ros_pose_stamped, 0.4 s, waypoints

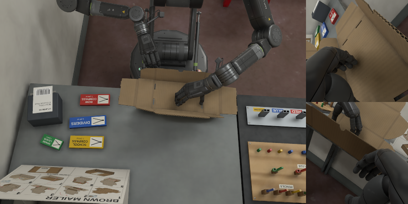R 331 -92 755, 33 30 -89, 89 22 40, 44, tips 15 18 124, 21 77 125, 4 76 125, -12 77 122, -27 78 109. L 523 59 765, 25 -5 -97, 6 100 -4, 85, tips 12 3 124, 19 -97 126, 4 -96 126, -12 -98 122, -28 -97 106. Base. Camera 1062 -107 1920, -41 1 -91, -4 100 3
right_pose: {position: {x: 0.3309, y: -0.0923, z: 0.7551}, orientation: {x: 0.583, y: 0.780, z: 0.225, w: 0.044}}
right_gripper: {position: 0.0435}
right_thumb: {thumb_x: 0.0152, thumb_y: 0.0179, thumb_z: 0.1241}
right_index: {index_x: 0.0214, index_y: 0.0768, index_z: 0.1253}
right_middle: {middle_x: 0.0036, middle_y: 0.0760, middle_z: 0.1251}
right_ring: {ring_x: -0.0124, ring_y: 0.0765, ring_z: 0.1216}
right_little: {little_x: -0.0275, little_y: 0.0783, little_z: 0.1092}
left_pose: {position: {x: 0.5233, y: 0.0585, z: 0.7652}, orientation: {x: 0.027, y: 0.991, z: -0.024, w: 0.127}}
left_gripper: {position: 0.0850}
left_thumb: {thumb_x: 0.0116, thumb_y: 0.0033, thumb_z: 0.1241}
left_index: {index_x: 0.0189, index_y: -0.0971, index_z: 0.1256}
left_middle: {middle_x: 0.0039, middle_y: -0.0963, middle_z: 0.1256}
left_ring: {ring_x: -0.0124, ring_y: -0.0978, ring_z: 0.1218}
left_little: {little_x: -0.0278, little_y: -0.0966, little_z: 0.1063}
base: {forward: 0.0000, left: 0.0000, turn_left: 0.000}

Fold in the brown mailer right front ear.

right_pose: {position: {x: 0.3541, y: -0.1442, z: 0.7753}, orientation: {x: 0.557, y: 0.754, z: 0.343, w: 0.061}}
right_gripper: {position: 0.0439}
right_thumb: {thumb_x: 0.0157, thumb_y: 0.0183, thumb_z: 0.1241}
right_index: {index_x: 0.0214, index_y: 0.0766, index_z: 0.1253}
right_middle: {middle_x: 0.0036, middle_y: 0.0762, middle_z: 0.1252}
right_ring: {ring_x: -0.0125, ring_y: 0.0764, ring_z: 0.1219}
right_little: {little_x: -0.0274, little_y: 0.0785, little_z: 0.1092}
left_pose: {position: {x: 0.5212, y: 0.0588, z: 0.7545}, orientation: {x: 0.026, y: 0.992, z: -0.014, w: 0.120}}
left_gripper: {position: 0.0693}
left_thumb: {thumb_x: 0.0146, thumb_y: -0.0010, thumb_z: 0.1253}
left_index: {index_x: 0.0209, index_y: -0.0954, index_z: 0.1258}
left_middle: {middle_x: 0.0039, middle_y: -0.0949, middle_z: 0.1256}
left_ring: {ring_x: -0.0124, ring_y: -0.0977, ring_z: 0.1218}
left_little: {little_x: -0.0281, little_y: -0.0980, little_z: 0.1056}
base: {forward: 0.0000, left: 0.0001, turn_left: 0.000}
